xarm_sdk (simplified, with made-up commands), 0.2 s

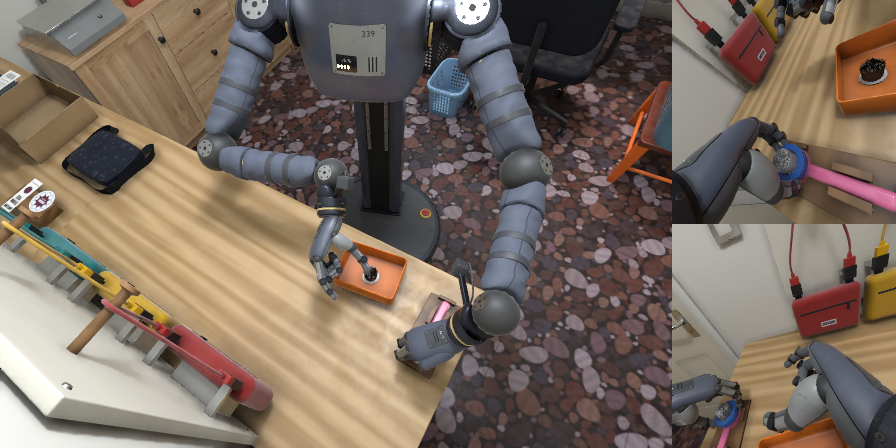R 569 61 140, 49 65 -58, 80 -60 0, 49, tips 15 3 124, 15 90 125, 6 43 74, -10 40 66, -21 39 60. L 649 225 42, 0 0 -100, -41 91 0, 48, tips 15 -15 124, 24 -78 125, 6 -77 125, -10 -42 56, -22 -42 51. Base. Camera 866 193 871, -49 -22 -84, -23 97 -12
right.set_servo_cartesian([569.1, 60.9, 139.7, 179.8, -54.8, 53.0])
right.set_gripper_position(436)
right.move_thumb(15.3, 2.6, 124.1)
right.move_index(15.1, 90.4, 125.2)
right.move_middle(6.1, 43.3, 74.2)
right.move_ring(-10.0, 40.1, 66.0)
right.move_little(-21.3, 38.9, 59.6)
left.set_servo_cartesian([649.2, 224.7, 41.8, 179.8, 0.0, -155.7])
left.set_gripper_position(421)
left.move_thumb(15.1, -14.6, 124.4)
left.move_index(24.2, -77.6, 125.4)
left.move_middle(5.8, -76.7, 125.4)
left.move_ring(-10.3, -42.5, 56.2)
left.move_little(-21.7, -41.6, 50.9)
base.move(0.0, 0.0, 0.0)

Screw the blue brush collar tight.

right.set_servo_cartesian([569.6, 60.8, 139.5, 179.9, -54.8, 53.0])
right.move_thumb(15.4, 2.1, 124.1)
right.move_index(15.2, 90.1, 125.1)
right.move_middle(6.3, 43.4, 74.2)
right.move_ring(-10.0, 40.1, 65.8)
right.move_little(-21.0, 39.3, 59.3)
left.set_servo_cartesian([649.6, 224.7, 40.8, 180.3, 0.1, -174.7])
left.set_gripper_position(291)
left.move_thumb(17.1, -40.5, 119.4)
left.move_index(22.1, -63.1, 123.4)
left.move_middle(5.8, -63.9, 121.7)
left.move_ring(-10.5, -42.2, 56.3)
left.move_little(-21.3, -41.4, 51.0)
base.move(-0.1, 0.0, 0.0)
